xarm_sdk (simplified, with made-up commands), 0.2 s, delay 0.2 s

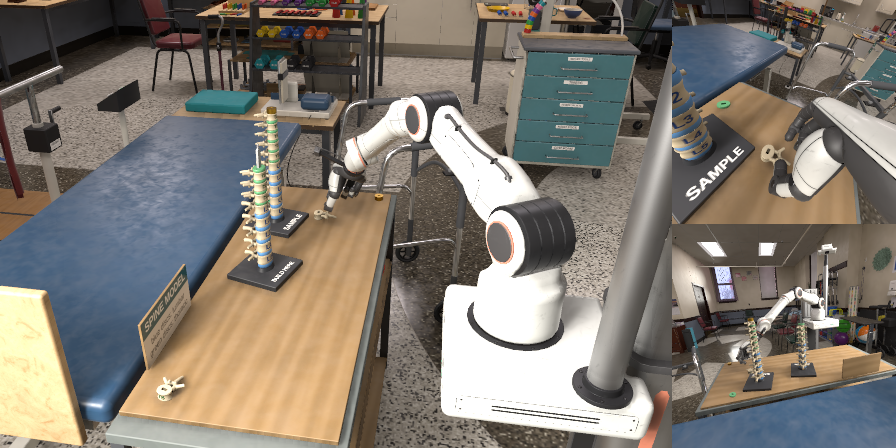R 542 -722 63, 35 3 -94, 7 -100 0, 24, tips 23 35 155, 24 98 156, 9 62 106, -14 57 94, -30 56 85. Base. Camera 232 928 903, 15 -87 -48, -99 -17 0
arm.set_servo_cartesian([542.4, -722.0, 63.0, -179.9, -20.7, 4.0])
arm.set_gripper_position(148)
arm.move_thumb(23.3, 35.0, 154.5)
arm.move_index(23.6, 98.3, 156.0)
arm.move_middle(8.8, 62.0, 105.7)
arm.move_ring(-14.2, 57.0, 93.8)
arm.move_little(-30.5, 55.6, 84.9)
base.move(0.0, 0.0, 0.0)

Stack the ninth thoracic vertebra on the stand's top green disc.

arm.set_servo_cartesian([571.3, -726.5, 27.5, -179.9, -20.7, 4.0])
arm.set_gripper_position(150)
arm.move_thumb(23.2, 34.9, 154.6)
arm.move_index(23.3, 98.2, 155.9)
arm.move_middle(8.8, 62.2, 105.4)
arm.move_ring(-14.3, 56.9, 93.8)
arm.move_little(-30.1, 55.6, 85.0)
